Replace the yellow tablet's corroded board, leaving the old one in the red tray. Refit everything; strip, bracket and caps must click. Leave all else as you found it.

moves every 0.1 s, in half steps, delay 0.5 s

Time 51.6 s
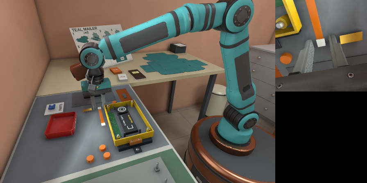C529 R464598385500600500407500464028

R536384487
R558376477500500500528
R580384470
R602408460
R616440454
R606492459
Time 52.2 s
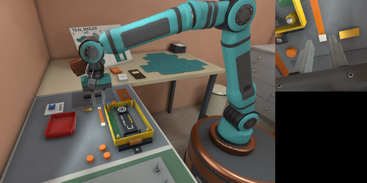C529 R464593385500600500407500464028

R580550470
R546592484
R521606492
R509590499
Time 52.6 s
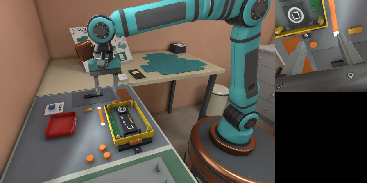C529 R477573380500600500407500464056

R506564502
R504538501
hold
hold
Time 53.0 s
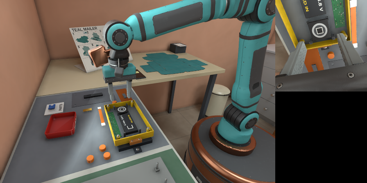C529 R489578375500600501407500464056

hold
R501498503499500502460
R501498503499500502460
R501496503500500500460
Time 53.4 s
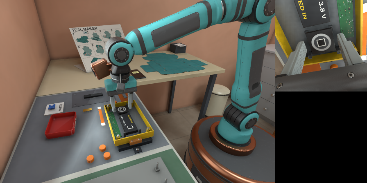C529 R490591375500600500407501464056

R502496501500500500490
R502496501500500500490
R502498501500500500490
hold
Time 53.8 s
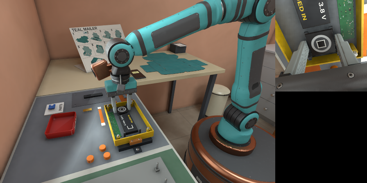C529 R490592375500600500407500464043

hold
hold
hold
hold
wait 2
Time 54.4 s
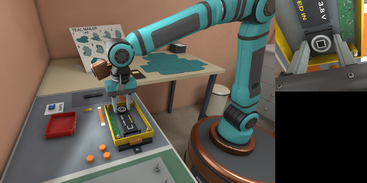C529 R490592375500600500407500464043

hold
R502482501
R499464496
R488438473
R473422442
R456428410
R445444387
R440470375
R439494372
R447536387
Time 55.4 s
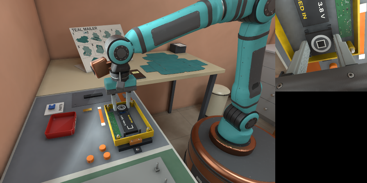C529 R489588374500600500407500464043

R457572408
R473594441
R486592466
R496572488
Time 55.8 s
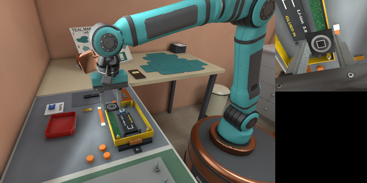C529 R481579359500600501407500464043

R501550498
R502528501
R502512501
hold
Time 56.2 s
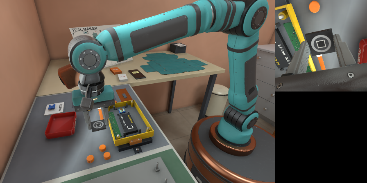C529 R474587342500600501407501464043

hold
R502500501500500500513
hold
hold
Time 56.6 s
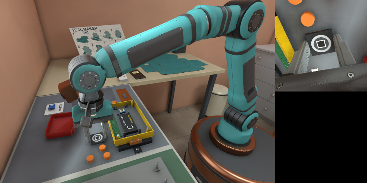C529 R473597341500600500407500464043

hold
R502478501
R502446501
R506408508
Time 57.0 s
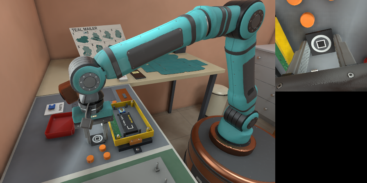C529 R473598341500600500407500464053

R512378521
R524386548499500502480
R542422583
R557464614
R565494629
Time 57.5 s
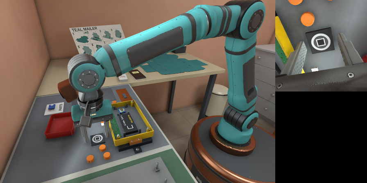C529 R473594341500600500407500464056

R567512634
R566526630
R554544609
R537562571
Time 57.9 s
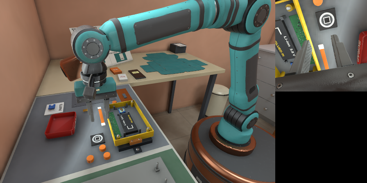C529 R476579349500600500407500464036

R518570535
R506560513
R503540503
R504518501
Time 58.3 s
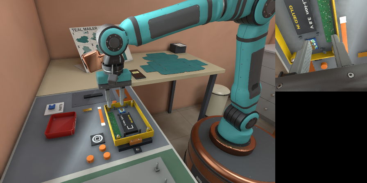C529 R486581369500600500407499464036

hold
hold
hold
R502496501500500500464
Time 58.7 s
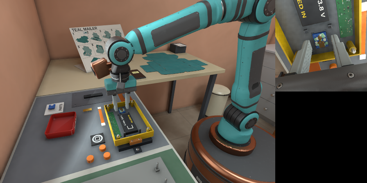C529 R489591375500600500407500464036

hold
hold
hold
hold
hold
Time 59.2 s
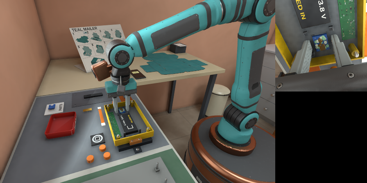C529 R490593376500600500407500464036

R498468499
R490440499
R463422490
R435424480
R403452470
R384476463
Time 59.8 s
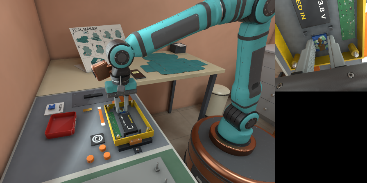C529 R490593376500600500407500464023

R374496460
R370506461
R370512461
R372516461
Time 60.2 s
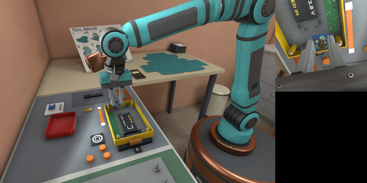C529 R483582374500600500407500464023

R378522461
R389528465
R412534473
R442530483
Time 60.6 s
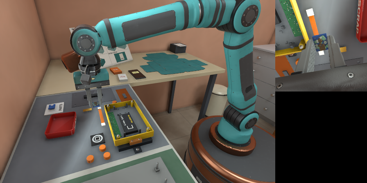C529 R464581367500600500407500464023

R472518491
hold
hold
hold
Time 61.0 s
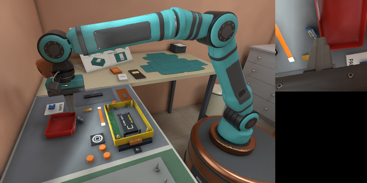C529 R444585361500600500407500464000

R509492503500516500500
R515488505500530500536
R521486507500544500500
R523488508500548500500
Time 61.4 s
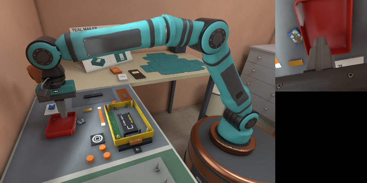C529 R439589359500600500407500464000

R521492507500550500500
R523496508500550500500
R523496508500550500500
R523496508500550500500
R523496508500550500500
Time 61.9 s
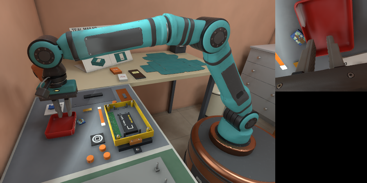C529 R440588360500600500403500475032

R523500506500550500500
R523498506500548500500
R523498506500548500500
R523498508500548500500
